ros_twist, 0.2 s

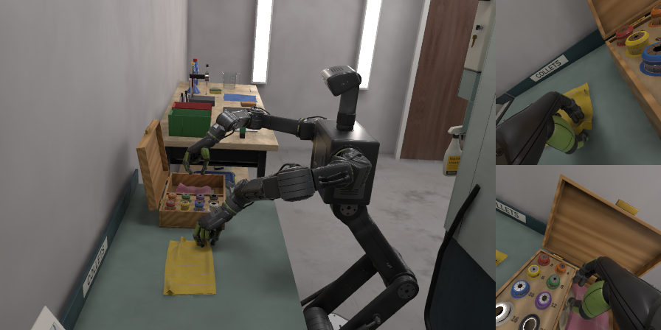R 553 -59 162, 1 21 -98, 100 -4 0, 29, tips 15 25 124, 24 69 125, 6 68 125, -10 40 66, -21 39 59. L 502 217 16, 8 -1 -100, -95 -29 -8, 24, tips 15 -26 124, 24 -66 125, 6 -65 125, -10 -41 66, -21 -39 59. Base. Camera 496 1540 792, -8 -93 -35, -100 6 7

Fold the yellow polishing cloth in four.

right_twist: {linear: {x: 0.000, y: 0.000, z: 0.000}, angular: {x: 0.00, y: 0.00, z: 0.00}}
right_gripper: {position: 0.029}
right_thumb: {thumb_x: 0.000, thumb_y: 0.000, thumb_z: 0.000}
right_index: {index_x: 0.000, index_y: 0.000, index_z: 0.000}
right_middle: {middle_x: 0.000, middle_y: 0.000, middle_z: 0.000}
right_ring: {ring_x: 0.000, ring_y: 0.000, ring_z: 0.000}
right_little: {little_x: 0.000, little_y: 0.000, little_z: 0.000}
left_twist: {linear: {x: 0.014, y: 0.003, z: 0.000}, angular: {x: -0.05, y: 0.09, z: -0.01}}
left_gripper: {position: 0.016}
left_thumb: {thumb_x: 0.000, thumb_y: -0.006, thumb_z: 0.000}
left_index: {index_x: 0.000, index_y: 0.011, index_z: 0.000}
left_middle: {middle_x: 0.000, middle_y: 0.013, middle_z: 0.000}
left_ring: {ring_x: 0.000, ring_y: 0.000, ring_z: 0.000}
left_little: {little_x: 0.000, little_y: 0.000, little_z: 0.000}
cmd_vel: {linear: {x: 0.000, y: 0.000}, angular: {z: 0.00}}
